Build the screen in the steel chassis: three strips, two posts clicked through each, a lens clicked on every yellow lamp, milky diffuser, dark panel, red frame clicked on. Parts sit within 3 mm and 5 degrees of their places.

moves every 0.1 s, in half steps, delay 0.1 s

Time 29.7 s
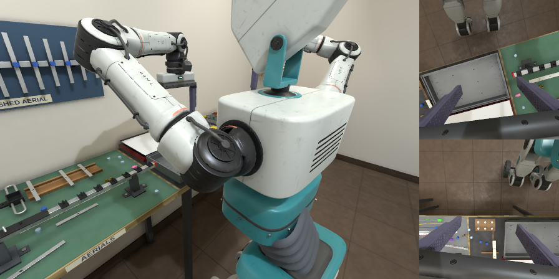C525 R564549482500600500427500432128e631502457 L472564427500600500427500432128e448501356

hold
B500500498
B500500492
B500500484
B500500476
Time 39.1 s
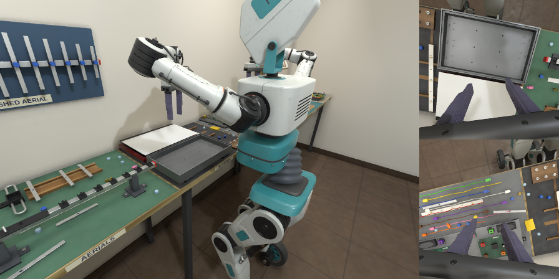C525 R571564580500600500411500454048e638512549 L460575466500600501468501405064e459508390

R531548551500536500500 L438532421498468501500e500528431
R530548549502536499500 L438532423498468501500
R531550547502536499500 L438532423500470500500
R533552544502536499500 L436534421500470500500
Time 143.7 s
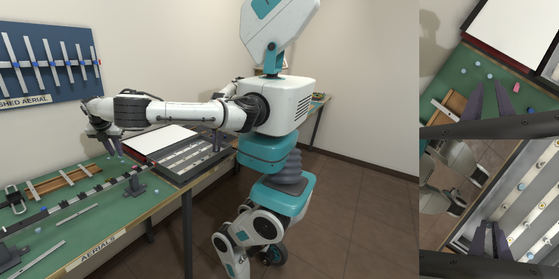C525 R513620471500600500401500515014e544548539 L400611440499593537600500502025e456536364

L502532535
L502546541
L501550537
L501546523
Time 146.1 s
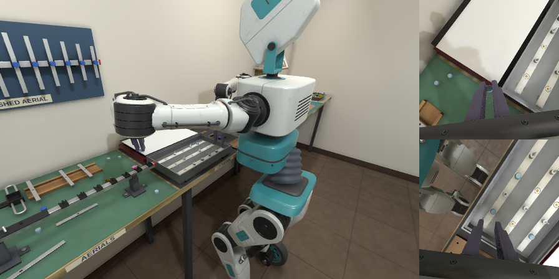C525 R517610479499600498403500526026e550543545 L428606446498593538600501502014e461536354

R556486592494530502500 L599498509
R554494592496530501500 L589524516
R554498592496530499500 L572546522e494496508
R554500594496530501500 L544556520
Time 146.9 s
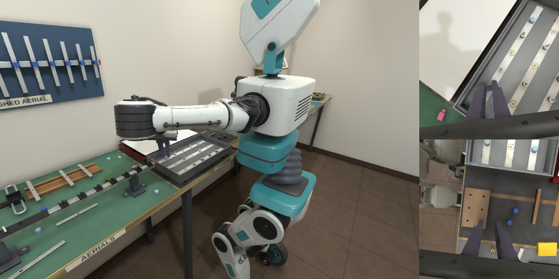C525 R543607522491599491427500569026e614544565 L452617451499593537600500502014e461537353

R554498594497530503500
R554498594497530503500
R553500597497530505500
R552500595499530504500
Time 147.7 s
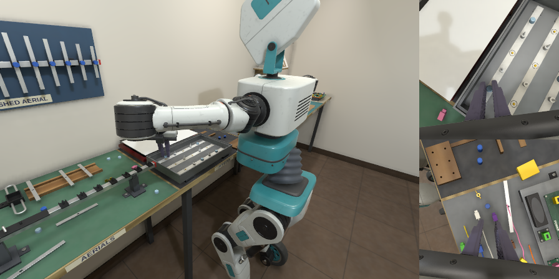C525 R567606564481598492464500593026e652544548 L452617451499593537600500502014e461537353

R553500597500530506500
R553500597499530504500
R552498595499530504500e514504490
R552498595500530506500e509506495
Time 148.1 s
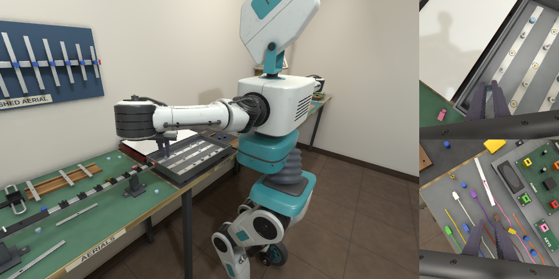C525 R577606583475597495484501599026e656544544 L452617451499593537600500502014e461537353

R553498597502530506500e502502499
R553500597501530504500e497500503
R553500597501530504500e490502509
R553498597504530505500
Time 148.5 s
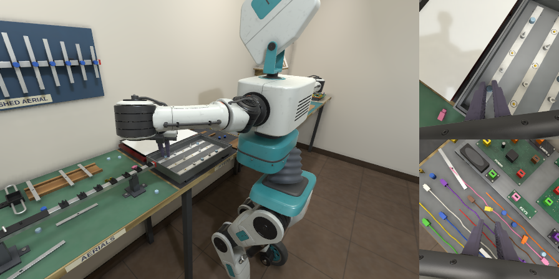C525 R589606604471596501507501600026e656544544 L452617451499593537600500502014e461537353

R553498597504530505500
R554500599504530505500
R552504599504530505500
R551506597504530505500
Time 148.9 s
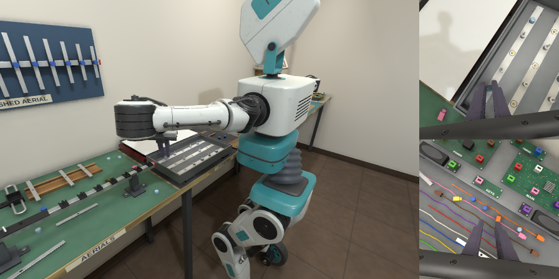C525 R603606628467594510532501595026e650545549 L452617451499593537600500502014e461537353

R549510592503528503500
R537520572503522503500
R523528547503516501500
R512520524504508499500
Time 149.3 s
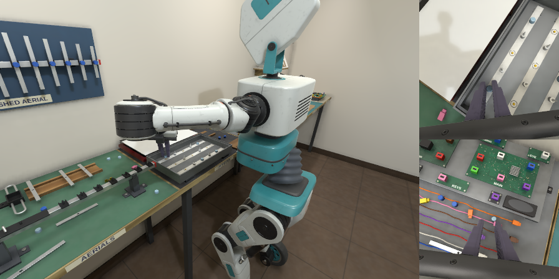C525 R612610643467593517547501588026e639546556 L452617451499593537600500502014e461537353

hold
hold
hold
hold
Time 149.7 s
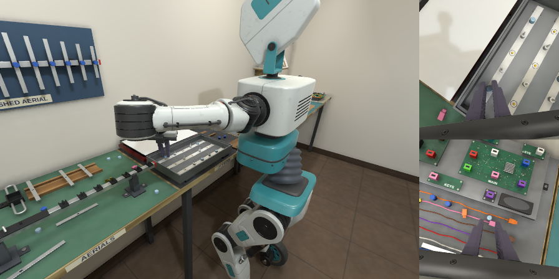C525 R612611644467593518548500588026e639546556 L452617451499593537600500502014e461537353

R500502500 L502508499
L502514499
L500518500
L499518498
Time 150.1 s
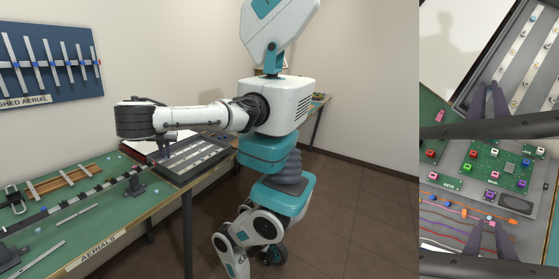C525 R612611644467593519548499588026e639546556 L452619451499593537600500502014e461537353

L499518498
L500524500
hold
hold
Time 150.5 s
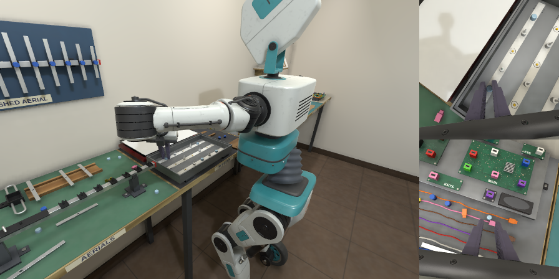C525 R612611644467593519548500588026e639546556 L452619451499593538600501502014e461538353

L499518498
L499510498499500498500
L500504500
R498498501 L500500500
L500498500
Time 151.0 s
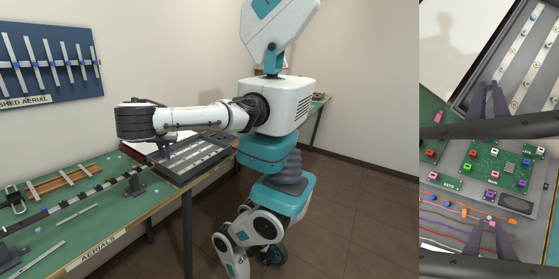C525 R612611644467593519548499588026e639546556 L452619451500593538600500502014e461538353

hold
hold
R488516508 L500498500500500500512
R474534517
R468548518
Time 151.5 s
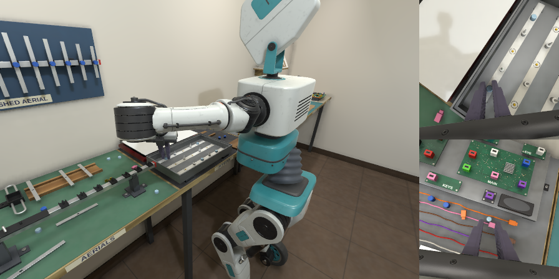C525 R610613645467593518548500588026e638547557 L452619451499593538600500502014e461538353

R474552517
R484546509
R495534504
R501518502
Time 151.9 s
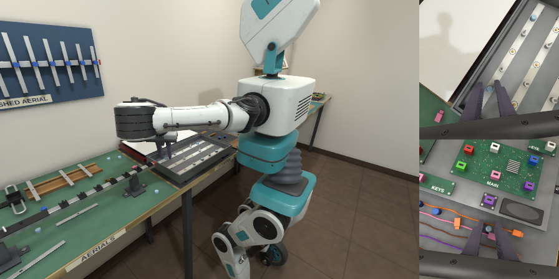C525 R605624648467593518548500588026e628552561 L452619451500593538600500502026e461538353

hold
hold
R499500498500500500474
hold
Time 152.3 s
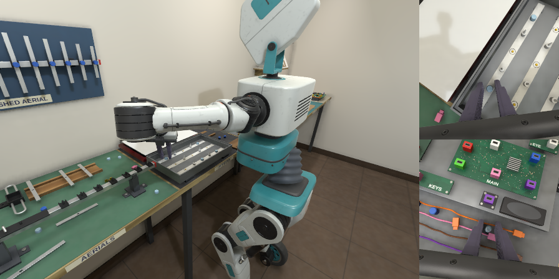C525 R605625648467593519548500588026e628552561 L452619451500593538600500502026e461538353

hold
hold
hold
hold
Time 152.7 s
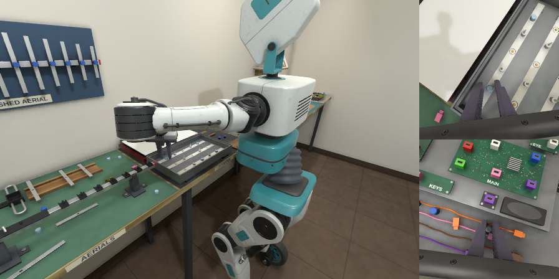C525 R605625648467593518548500588014e628552561 L452619451500593538600500502026e461538353

R500494500
R497472497
R490452488 L500498500
R476452470 L500496500
R462460451 L500494500
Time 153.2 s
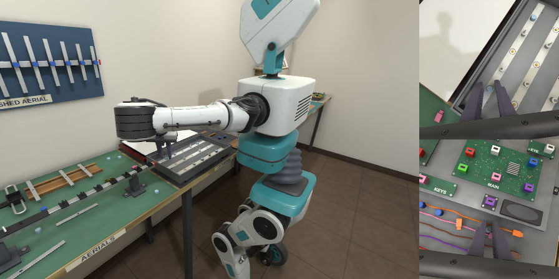C525 R604618646467593519548499588014e636548558 L452619451500593538600500502026e461538353

R450470440498500501500 L497484497
R438484427 L488464489502500499500
R432494421 L468454485504500501500
R432496416 L438456483506500500500
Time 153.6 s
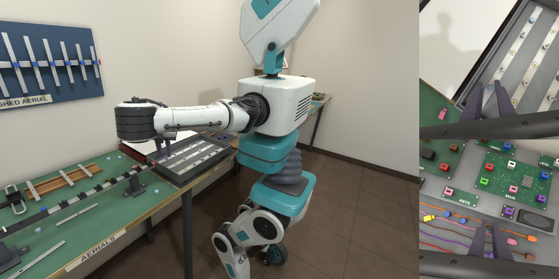C525 R594613634468593519549499587014e645546553 L451615450500592538600500502026e463538351

R432496416 L416466484506500500500
R430496417 L404478486506500500500
R430496417 L400488489508500500500
R432496416 L398494490509500501500e486494521
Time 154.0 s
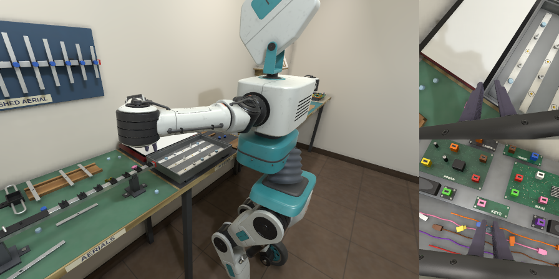C525 R579612616468593519549499587014e651544548 L434607447500590543600500502026e464538349

R434496416e500506500 L399498491507500502500e481490527
R434496416 L399500491507500502500e478496536
R436496415 L400502493507500502500e476498543
R438496415 L400508495509498501500
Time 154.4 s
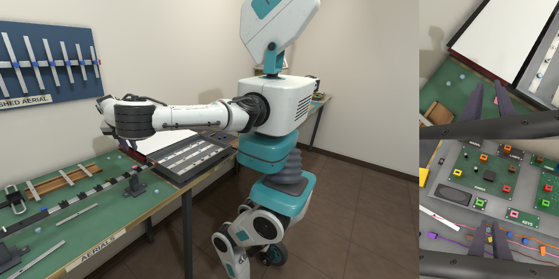C525 R564611598467593519548499587014e652545548 L412606445500588548600499501026e460537355

R440498414 L412514500507498502500
R440496414 L439524504505498503500
R441496411 L467526508
R443496411 L485514505
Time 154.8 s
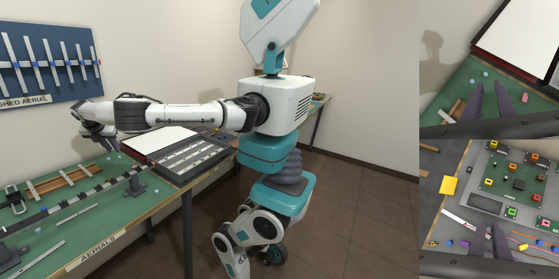C525 R549609577467593518548500588014e644545553 L394610445500585553600499502026e454540368

R445496410
R445496410e437498532 Le503500497
R447496410
R447496410
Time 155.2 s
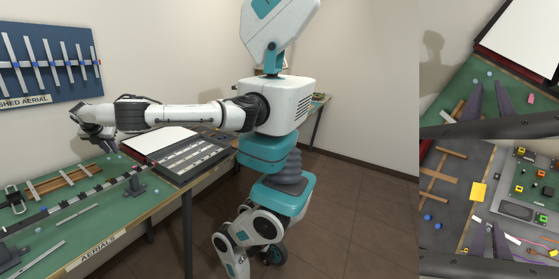C525 R538609559467593518548500588014e635546559 L392611446499585553600500502026e454540368

R448498407
R450496407
R452496406e390498515
R452496406e380494506
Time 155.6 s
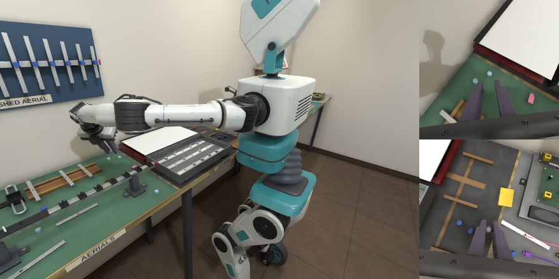C525 R525608536467593518548500588014e607546566 L392611446499585553600500502026e454540368

R452496406
R454496405
R452496406
R452496406
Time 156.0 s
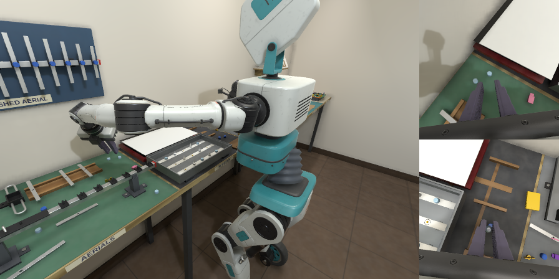C525 R516607518467593518548500588014e586546564 L392611446499585553600500502026e454540368

R453496403
R453498403
R455506407e402500432
R456522413e416506432
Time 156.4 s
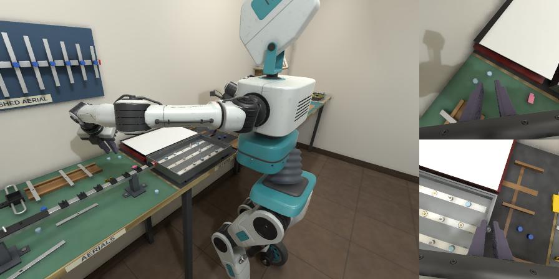C525 R504606495468593518548500587014e554546549 L392611446499585553600500502026e454540368

R466540431
R481550460
R493544485
R499522496
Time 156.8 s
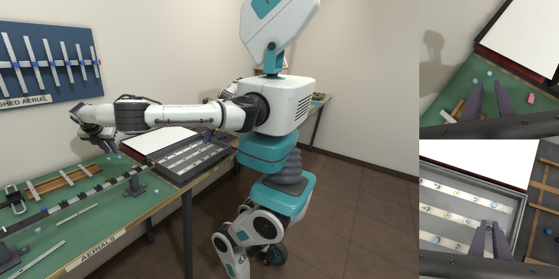C525 R498615483468593518548500588014e546551541 L392611446499585553600500502026e454540368

hold
R501500502
hold
hold
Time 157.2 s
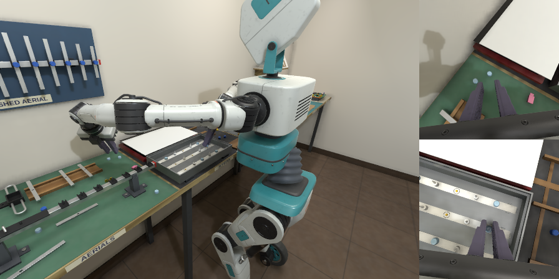C525 R498617482467593518548500588014e546552541 L392611446499585553600500502026e454540368

R500506500
R498514501
R498516501
R500516500
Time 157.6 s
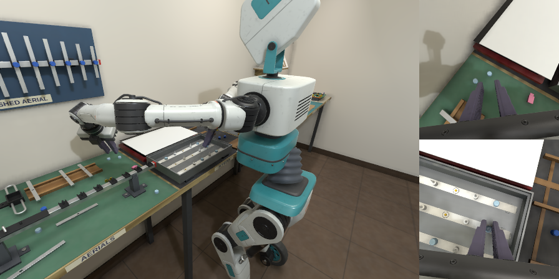C525 R498618483467593518548500588014e546553541 L392611446499585553600500502026e454540368

R500518500
R500526500
hold
R500524500
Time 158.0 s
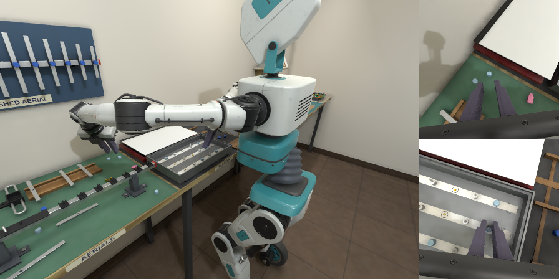C525 R498619483466592518548500588014e546553541 L393610446499585553600500502026e454540368

R500516500
R500510500
R500504500499500498500
R500500500
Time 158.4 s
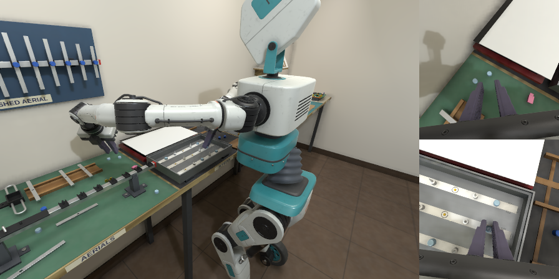C525 R498619483467593518548500588014e546553541 L393611446499585553600500502026e454540368

R500498500
hold
hold
R500500500500500500516 L501512523
L502528547
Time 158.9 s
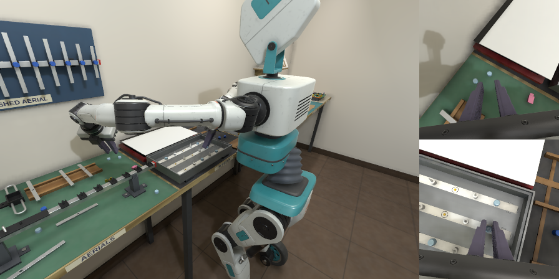C525 R498619482467593518548500588014e546553541 L392611446499585553600500502026e454540368

L500544561
L499550559
L502548539
L500538515
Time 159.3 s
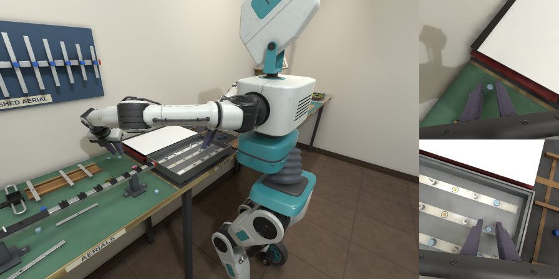C525 R498619483467593518548500588030e546553541 L393620459499585553600500502026e451543377

L499522503
hold
hold
L500500500500502500474
hold
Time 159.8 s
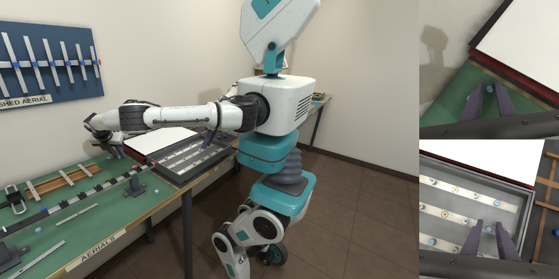C525 R498619482467593518548500588030e546553541 L393624459499585553600500502026e451546380

hold
hold
hold
hold
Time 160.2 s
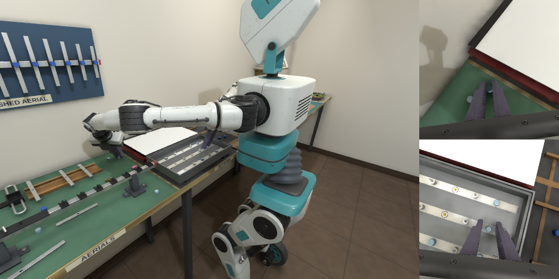C525 R498619482467593518548500588030e546553541 L393624459499585553600500501014e451546380

L501496497
R498498501 L505476490
L512454479500502500500
R500494500 L536438474500508500500
R500490500 L562436477500510500500e520462437
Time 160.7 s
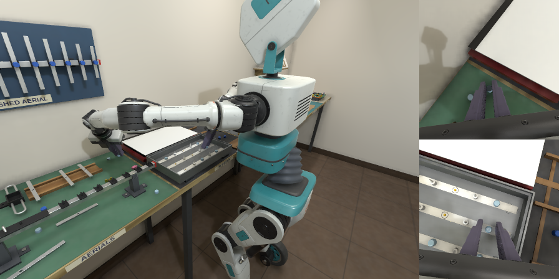C525 R498619483467593518548500588030e546553541 L395617456500585553600500500014e453542372

R499472504499494498500 L583448485499510498500
R498458515498486494540 L596464493499512498500
R495458531498476492540 L602480498499512498500
R493466546495470491540 L606488503501512497500
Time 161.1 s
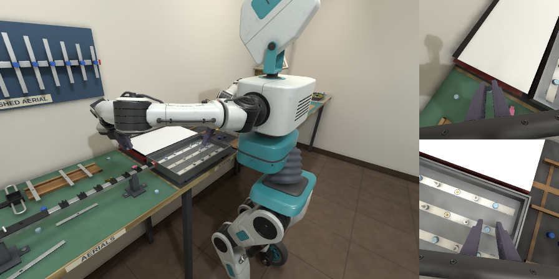C525 R498613484468593516544500590030e548550543 L411608453503585553600501493014e457537362

R492474555495468489540 L606494505501512497500
R489480560496466489540 L605496507499510498500
R490486562498466488527 L605498507499510498500
R492490563499466490500 L605498507500512500500
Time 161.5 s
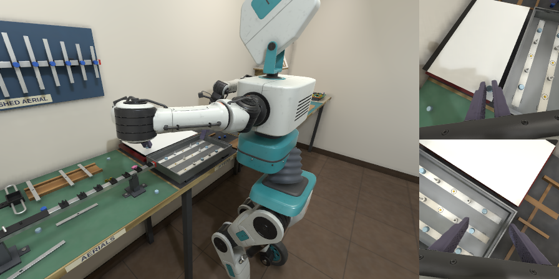C525 R496607495473596506521500598104e559546552 L434606454507585552599500486014e462538352

R492492561501466489500 L605500507500512500500e513498481
R490494564501468489500 L605502509499512498500
R491494566501468489500 L604506512501512497500
R491496566503466489500 L602512512501510497500
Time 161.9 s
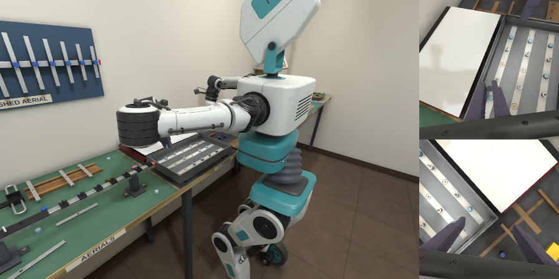C525 R494605509481598499496500600110e566545557 L457606456511585552597501477014e465539348

R491496566505466488500 L599522515499510498500
R491496566505466488500 L590534520499510498500
R491496566503468489500 L563540520500508500500
R492496568505468490500 L533540519500506500500e478496536
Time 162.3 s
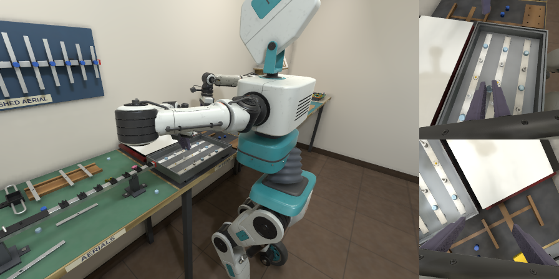C525 R492604526491600497468500595110e566544557 L480612460516585550595500469014e461539354

R492496568507466489500 L514526512e486492521
R490498568507466489500
R489498566508466491500
R490498568508466491500
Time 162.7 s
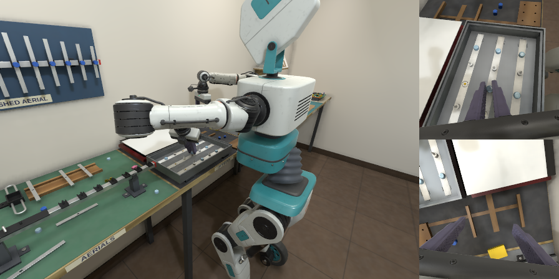C525 R490603539499600499448501585110e564542556 L483616462517585550595500467014e459538357

R490502568508468491500
R491506566508468493500
R492516555509474495500
R493524540507480496500
